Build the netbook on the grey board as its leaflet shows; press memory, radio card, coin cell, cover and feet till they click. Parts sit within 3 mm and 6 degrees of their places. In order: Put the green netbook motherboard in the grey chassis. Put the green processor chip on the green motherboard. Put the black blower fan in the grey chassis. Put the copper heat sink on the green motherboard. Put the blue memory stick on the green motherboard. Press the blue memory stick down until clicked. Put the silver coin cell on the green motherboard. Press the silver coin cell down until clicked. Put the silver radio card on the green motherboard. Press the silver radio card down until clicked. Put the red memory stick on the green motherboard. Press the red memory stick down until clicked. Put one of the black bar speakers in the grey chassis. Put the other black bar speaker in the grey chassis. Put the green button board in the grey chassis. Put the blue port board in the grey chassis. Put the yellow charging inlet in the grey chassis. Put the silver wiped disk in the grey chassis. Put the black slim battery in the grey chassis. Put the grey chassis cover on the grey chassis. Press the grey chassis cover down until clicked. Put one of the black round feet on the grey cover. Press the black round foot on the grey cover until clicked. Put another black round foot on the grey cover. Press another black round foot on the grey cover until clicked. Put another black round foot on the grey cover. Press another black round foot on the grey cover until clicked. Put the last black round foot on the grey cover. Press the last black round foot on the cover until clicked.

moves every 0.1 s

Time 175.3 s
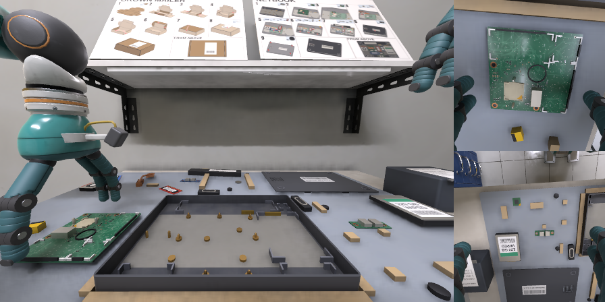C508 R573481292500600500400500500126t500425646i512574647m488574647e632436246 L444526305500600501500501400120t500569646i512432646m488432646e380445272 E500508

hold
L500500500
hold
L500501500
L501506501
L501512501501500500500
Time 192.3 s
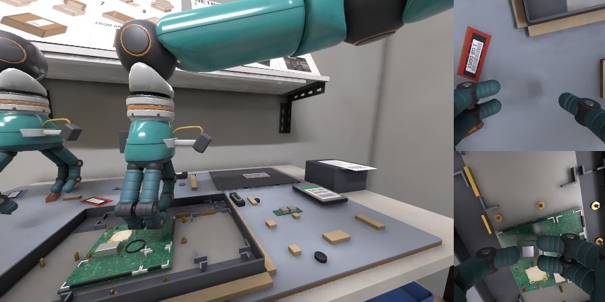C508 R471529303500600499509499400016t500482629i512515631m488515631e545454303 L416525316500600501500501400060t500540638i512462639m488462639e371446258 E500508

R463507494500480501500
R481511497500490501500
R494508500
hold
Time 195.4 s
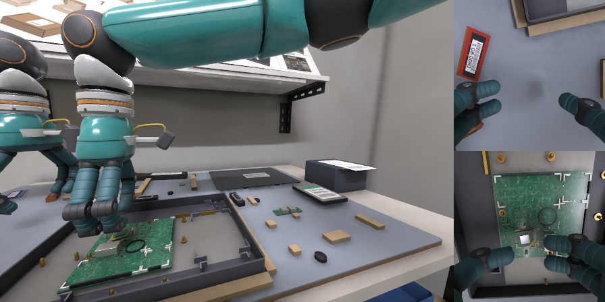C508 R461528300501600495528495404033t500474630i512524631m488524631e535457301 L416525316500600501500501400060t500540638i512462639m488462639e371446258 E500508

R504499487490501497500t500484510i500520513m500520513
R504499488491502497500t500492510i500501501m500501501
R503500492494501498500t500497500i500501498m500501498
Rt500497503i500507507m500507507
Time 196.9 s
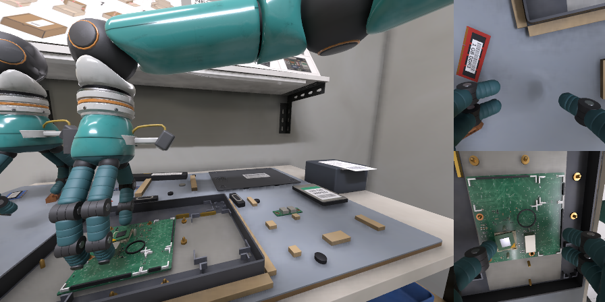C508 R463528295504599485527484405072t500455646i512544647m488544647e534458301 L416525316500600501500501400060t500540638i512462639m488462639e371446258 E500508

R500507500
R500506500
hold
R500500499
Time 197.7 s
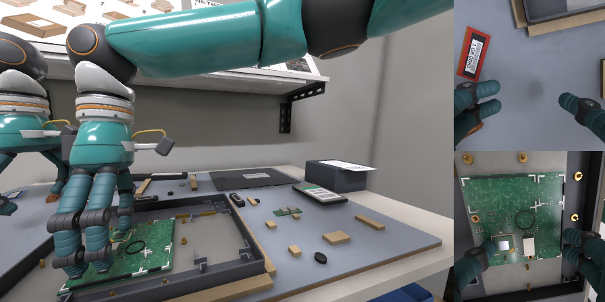C508 R463530295504599485527485405072t500455646i512544647m488544647e535459301 L416525316500600501500501400060t500540638i512462639m488462639e371446258 E500508

R500499499
R500496500
R500493502
R497492510505500502500
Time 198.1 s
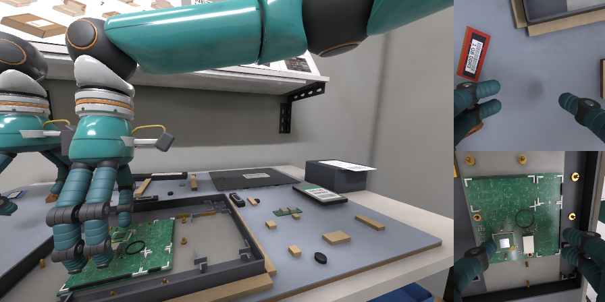C508 R463528295504599486527485405072t500455646i512544647m488544647e535459301 L416525316500600501500501400060t500540638i512462639m488462639e371446258 E500508

R494494516511500503500
R495497516511500503500
R496499511508500502500
R498500506
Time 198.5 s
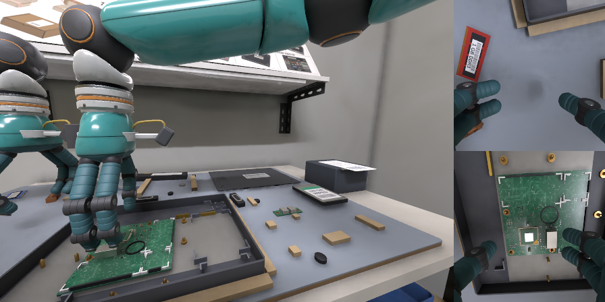C508 R461527301500600499527499404072t500455646i512544647m488544647e535455300 L416525316500600501500501400060t500540638i512462639m488462639e371446258 E500508

hold
hold
hold
B500500505
B500500518
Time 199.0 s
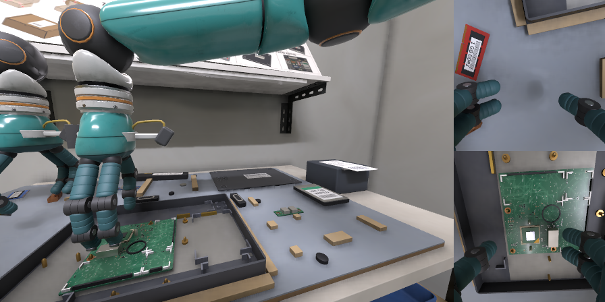C508 R461527302500600499527499404072t500455646i512544647m488544647e535455300 L416525316500600501500501400060t500540638i512462639m488462639e372446259 E500508

B500500536
B499500551
B499499559
B499499561
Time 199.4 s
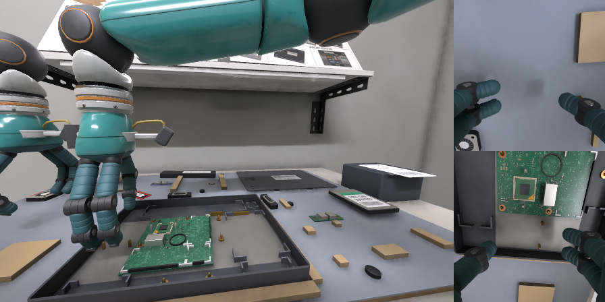C508 R461527301500600499527499404072t500455646i512544647m488544647e537455300 L416525316500600501500501400060t500540638i512462639m488462639e373446262 E500508

B500500555
L500500500 B500500541
B500500523
hold
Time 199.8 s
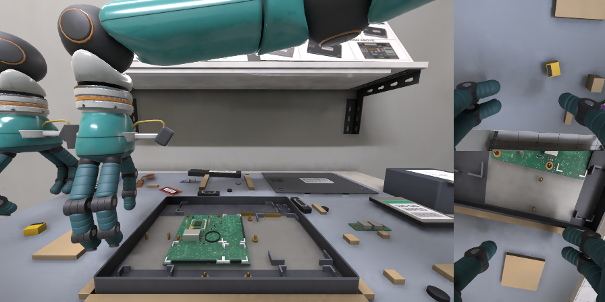C508 R461527302501600499527499404072t500455646i512544647m488544647e535455300 L416525316500600501500501400060t500540638i512462639m488462639e372446258 E500508

hold
hold
hold
hold
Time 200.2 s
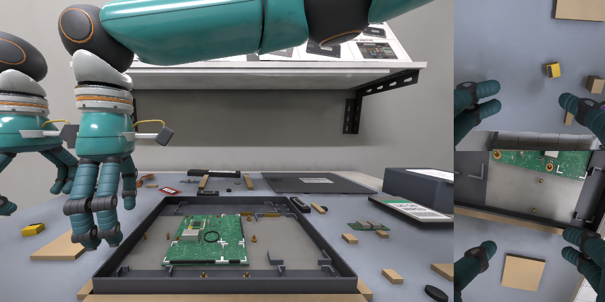C508 R461527302500600499527499404072t500455646i512544647m488544647e535455300 L416525316500600501500501400060t500540638i512462639m488462639e371446258 E500508

R504498505500501500500t500503496i500496495m500496495 L499501505500495500500t500497498i500504495m500503495
R509496512501503500500t500508491i500488484m500488484 L497502512500487500500t500495497i500501500m500501500
R519497524501506500500t500511486i500488485m500489485 L494503522500476500500t500492498i500505499m500505499
R528498536502509500500t500511487i500490489m500490489 L491505531500466500500t500498496i500501497m500501497
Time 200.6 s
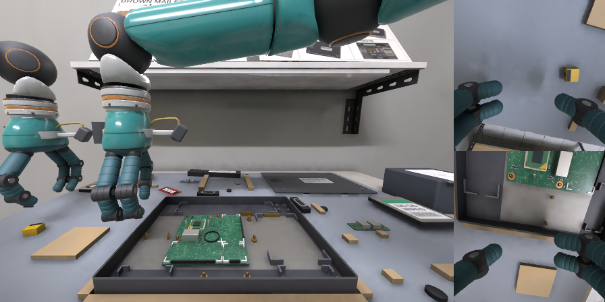C508 R466526309500600501521501402050t500465635i512531632m488532632e539455302 L414526322500600501525501403051t500533635i512466637m488466637e373446261 E500508

R535500545502511500500t500508492i500490497m500490497 L489506539500458500500t500497500i500504498m500504498
R537500548502511500500i500489499m500490499e530498505 L488507542500454500500t500493499i500507497m500507497e515504527
R538500550502512501500t500503499i500489500m500489500e527498504 L488506544500452500500t500502499i500499499m500499499
R538499549503512501500t500505500i500495500m500495500e525500503 L488506544500453500500t500500499i500501499m500501499
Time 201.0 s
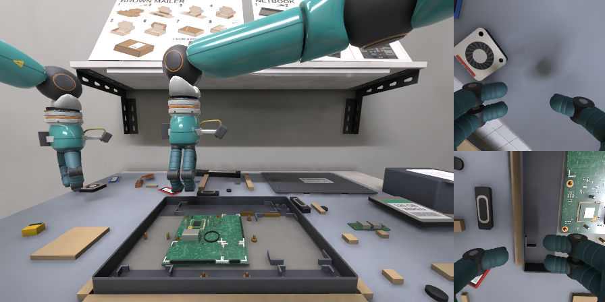C508 R482525330500600504504504400032t500471629i512520631m488521631e551455304 L410529340500600500580500441045t500531633i512469634m488469634e379449272 E500508

R539500549503512500500t500507500i500496500m500495500e522504502 L488507540500456500500t500506499i500496499m500496499
R538500550503512501500e519503501 L489505535501461501500t500503499
R538501549503512501500t500504500e514503501 L492503526501471501500
R538501549502512501500t500503500 L496502516501482501500
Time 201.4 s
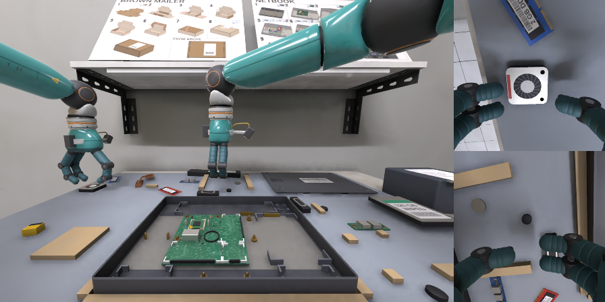C508 R499526351500600508486507401022t500478629i512517631m488517631e560456304 L406531353500600500599500488051t500535632i512467633m488466633e387452282 E500508

R534505544500511501500t500504500 L498501507501492500500i500499500
R529511537497509500500t500500499i500498499m500499499
R517515523495506500500t500504498i500495498m500496498 L500500501500500500500
R505515509494502500500t500502499i500498499m500498499
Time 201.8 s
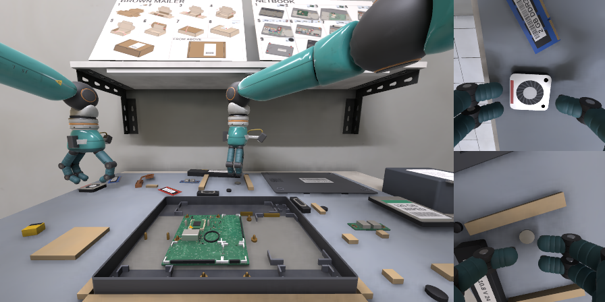C508 R509530364500600502475502403017t500481628i512515630m488515630e556462305 L406531355500600500600500492052t500535632i512466633m488466633e389453283 E500508

R500511502t500506498i500497499m500496499
R500504500499500500500t500500501i500503501m500502501
hold
hold
